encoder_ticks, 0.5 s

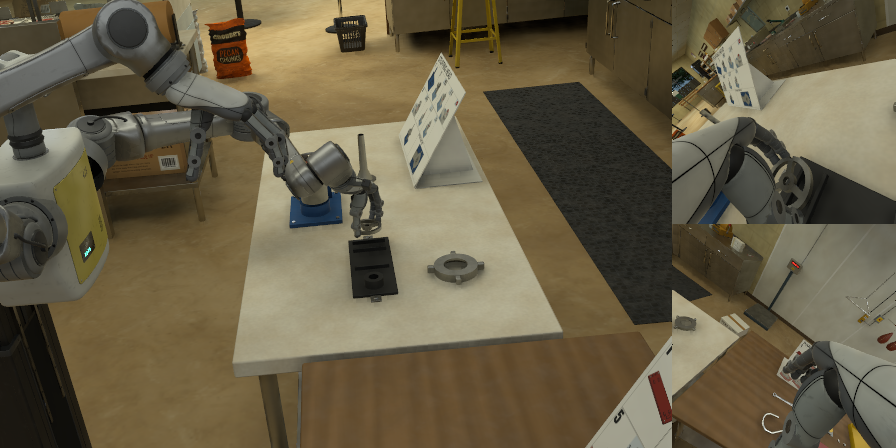R joints 1 134 28 99 123 -71 27, 524 -427 1389, 0 0 -100, 100 0 0, 104, tips 9 -10 133, 25 112 135, 7 113 135, -11 113 131. L joints 76 47 -79 101 55 -104 128, 705 220 950, 1 1 -100, -51 -86 -2, 63, tips 12 -10 134, 26 -89 136, 7 -90 135, -11 -46 60. Torso joints 710. Base. Camera 694 -1438 1794, -3 89 -45, 100 -1 -10
2058,3569,2366,3169,3446,1241,2358,104,9,-10,133,25,112,135,7,113,135,-11,113,131,2911,2577,1147,3193,2673,867,3503,63,12,-10,134,26,-89,136,7,-90,135,-11,-46,60,710,0,0,2048

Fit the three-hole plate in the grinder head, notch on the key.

2058,3569,2366,3169,3446,1241,2357,104,9,-10,133,25,112,135,7,113,135,-11,113,131,2908,2729,1143,3341,2627,996,3328,49,12,-25,133,25,-82,136,7,-82,134,-11,-46,60,710,0,0,2048
